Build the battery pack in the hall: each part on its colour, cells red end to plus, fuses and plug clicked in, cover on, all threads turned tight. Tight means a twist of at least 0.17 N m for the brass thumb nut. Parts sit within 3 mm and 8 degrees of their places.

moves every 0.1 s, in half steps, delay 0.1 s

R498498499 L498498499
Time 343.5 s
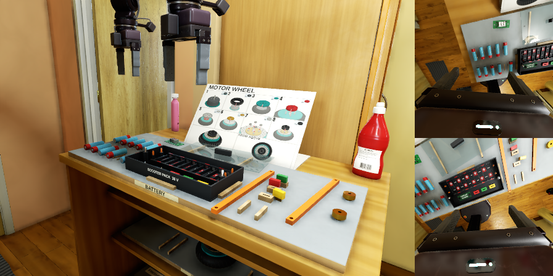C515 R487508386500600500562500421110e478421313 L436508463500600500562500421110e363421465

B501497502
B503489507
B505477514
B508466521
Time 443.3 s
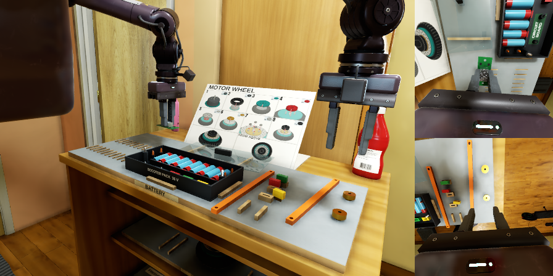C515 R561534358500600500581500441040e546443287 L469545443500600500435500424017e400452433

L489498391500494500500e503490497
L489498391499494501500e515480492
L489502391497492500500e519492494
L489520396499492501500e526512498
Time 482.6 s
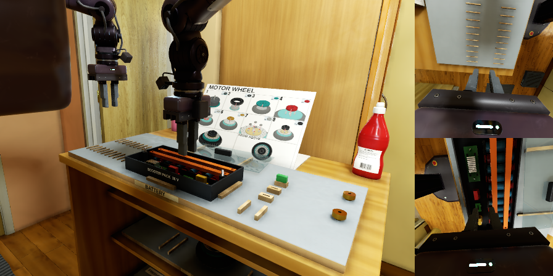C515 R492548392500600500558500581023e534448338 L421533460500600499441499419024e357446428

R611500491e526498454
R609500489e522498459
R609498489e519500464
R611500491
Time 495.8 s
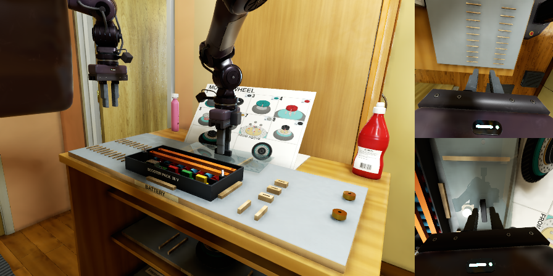C515 R513561432500600500550500587025e512464361 L421534460500600499441499419024e357447428

hold
R499498496500500500475
hold
hold
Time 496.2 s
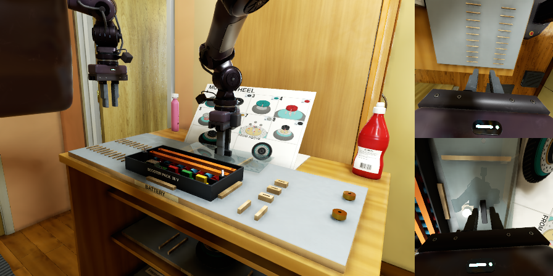C515 R513562432500600500550500587025e512465361 L421534460500600499441499419024e357447428

R500498494
hold
hold
hold
hold
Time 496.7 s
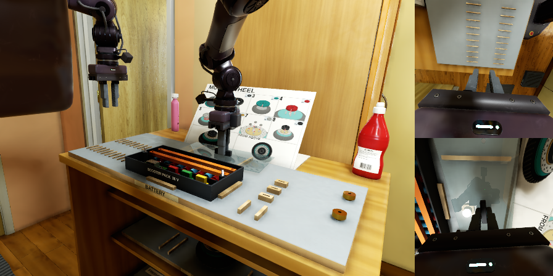C515 R513562432500600500550500587012e512465361 L421534460500600499441499419024e357447428

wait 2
R500496494
hold
R500496494
R500496494
hold
R500492494
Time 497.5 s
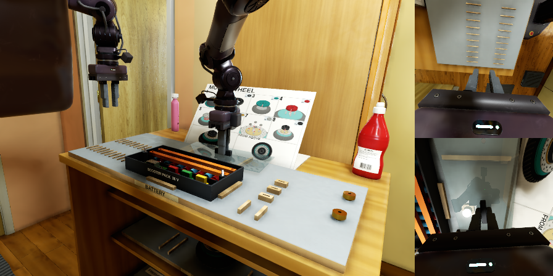C515 R513561432500600500550500587012e512464361 L421534460500600499441499419024e357447428

R500464494
R499436493e497458497
R487428480500498500500
R471438459500492500500
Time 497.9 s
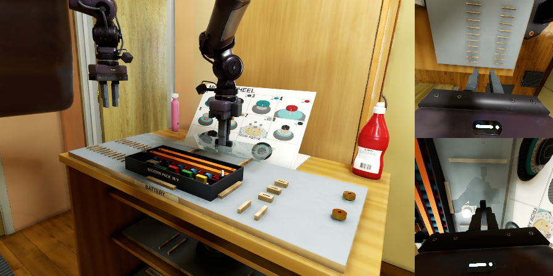C515 R513553432500600500550500587012e513459360 L421534460500600499441499419024e357446428

R456464440500478500500
R448486431500462500500
R456498443499446501500
R469498463499434501500
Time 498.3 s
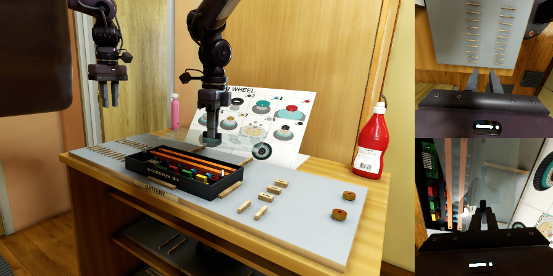C515 R503546420500600500530500596012e521449352 L421533460500600499441499419024e357446428

R481500476499430499500
R484498482500430500500e489476499
R485498481500432500500
R487496480500432500500
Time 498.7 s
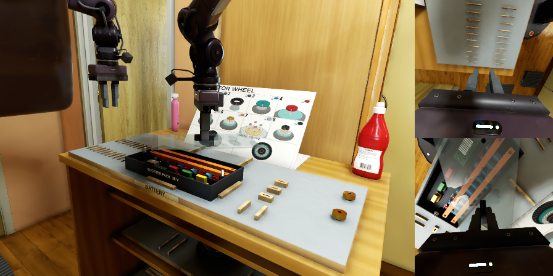C515 R498546415500600500477500597012e521444350 L421534460500600499441499419024e357446428

R487498480500430500500
R487498482500430500500
R487498482500430500500
R487498482500430500500e484478501
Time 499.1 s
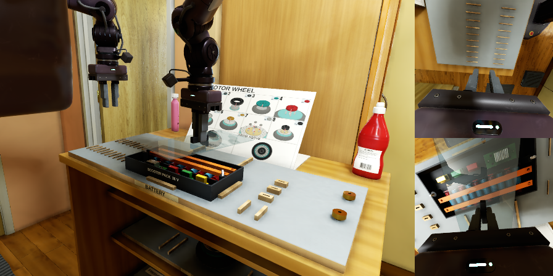C515 R495546411500600500430500572012e520440350 L421534460500600499441499419024e357446428

R487498482500430500500e482476501
R487496482500430500500e486480499
R485496481500430500500e499496499
R487498480500430500500
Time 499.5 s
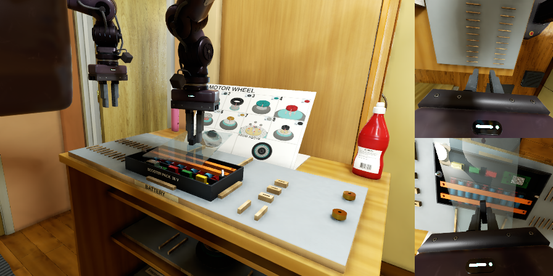C515 R492546408501600500403501525012e517435349 L421534460500600499441499419024e357446428

R487500480499430501500
R487498482499430501500e497496500
R487496482500430500500e499498499
R487498482501430501500e492490500
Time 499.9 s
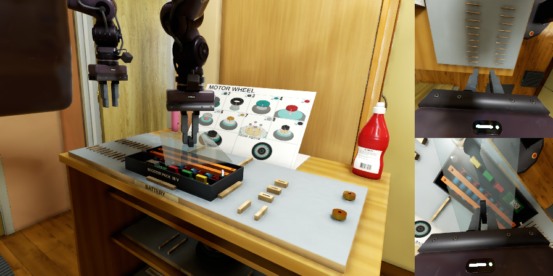C515 R489546405500600499404500471012e516433348 L421534460500600499441499419024e357446428

R485498481500430500500e487486501
R487500482500432500500e496498501
R489512485500446500500e501512507
R494524487500462500500e498514513
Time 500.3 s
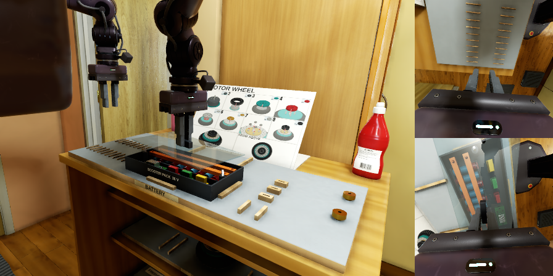C515 R486547401500600500431500427012e515431347 L421534460500600499441499419024e357446428

R498518491500478500500e494508511
R499506496
hold
hold
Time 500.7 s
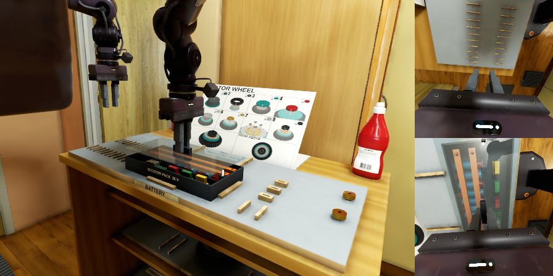C515 R485550401500600499442500419012e515432349 L421534460500600499441499419024e357446428

R500504497501500501500
R501510499e510520505
R501514499e512528508
R501516499e510526508
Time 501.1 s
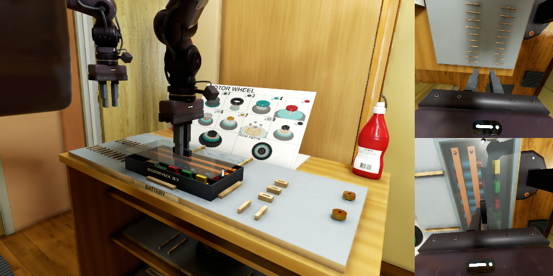C515 R485552401500600500442500419012e516434349 L421534460500600499441499419024e357446428

R500516497
R499514499
hold
R500500497
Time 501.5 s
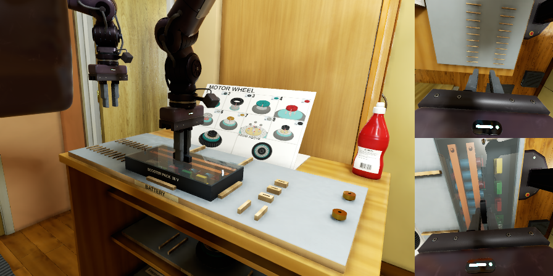C515 R485556401500600500442500419012e517438350 L421534460500600499441499419024e357447428

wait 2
R502500496501500501510
R500500497501500501507
R500500497
hold
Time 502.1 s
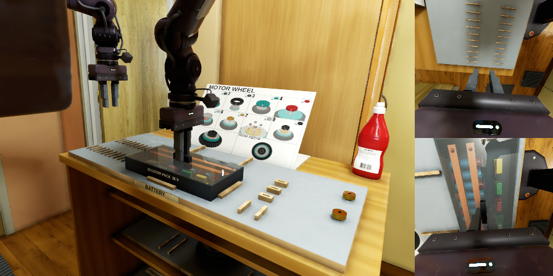C515 R485556401500600500442500419014e517438351 L421534460500600499441499419024e357447428

R503482494500504500500
R510450491500512500500
R528440480501530499518
R554454464500558500500
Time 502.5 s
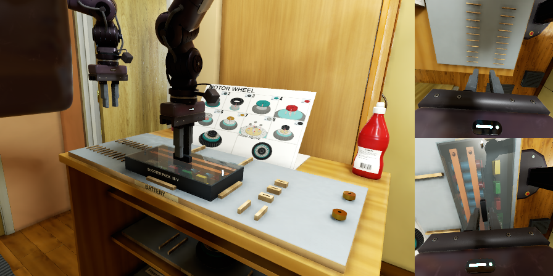C515 R486551400500600500438500421019e518435348 L421534460500600499441499419024e357447428

R573474455500576500500
R580490451500582500500
R577498451499582501500e559524440
R574500451499582501500e558534439
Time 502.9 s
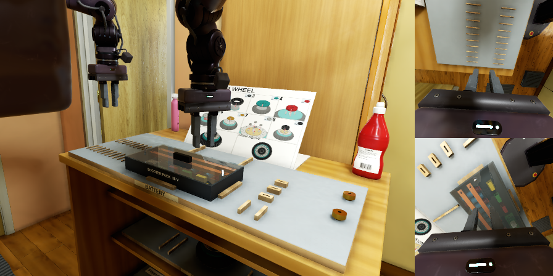C515 R501544392500600500407500463033e530434335 L421533460500600499441499419024e357446428

R574500451500582500500
R573500452500580500500e543530434
R576500453500582500500e540538434
R577500451499582499500e533534435
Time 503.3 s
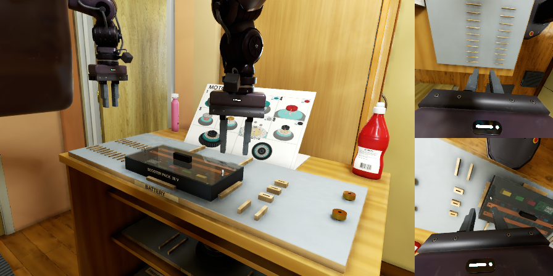C515 R517545382499600501403499524037e542441319 L421534460500600499441499419024e357446428

R577500451499582499500e523524439
R576498453500582500500e515520443
R577498454500582500500e513518443
R574500454500580500500e509518448
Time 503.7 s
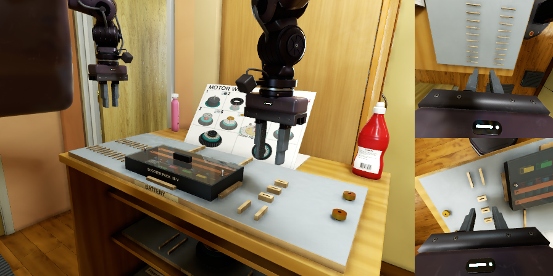C515 R534545372499600500436499577037e548447304 L421534460500600499441499419024e357446428

R573500452500580500500e505516455
R574500454500582500500
R573514455499580499500
R569536456499574499500
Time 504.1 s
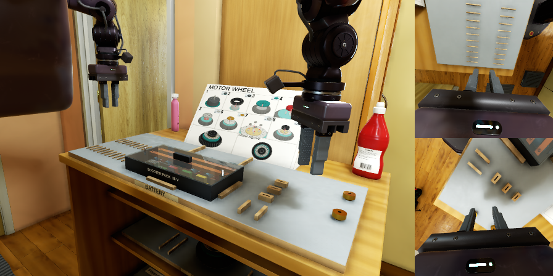C515 R551545362499600501494499600037e549451291 L421534460500600499441499419024e357447428

R551552467500556500500
R525560483500528500500
R507546493500510500500
R499520499
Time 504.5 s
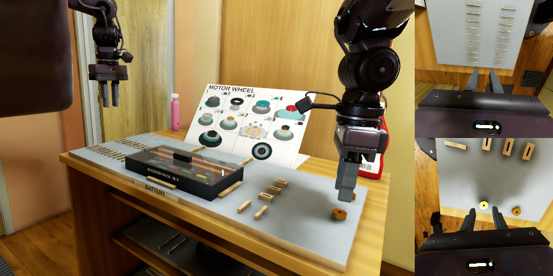C515 R562555355499600500535500594037e550457287 L421533460500600499441499419024e357446428

hold
hold
hold
hold
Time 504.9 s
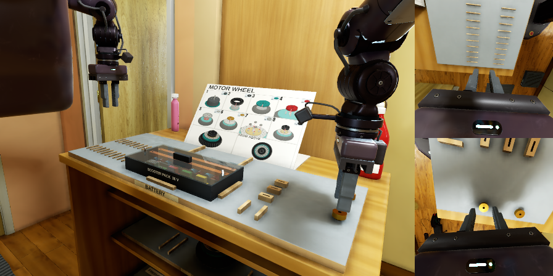C515 R562558355499600500536500593037e550458288 L421533460500600499441499419024e357446428

hold
R499500501
hold
R497498500
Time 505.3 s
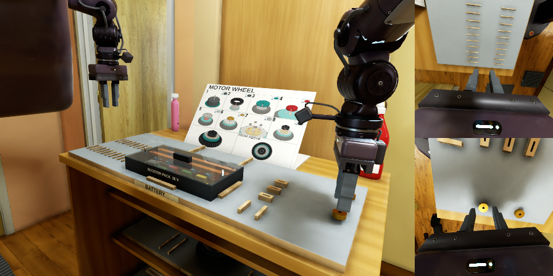C515 R562558355499600500536500593037e550458288 L421533460500600499441499419024e357446428

hold
hold
R497512497499500499500
R499526496e504520510
R499530496e504526507
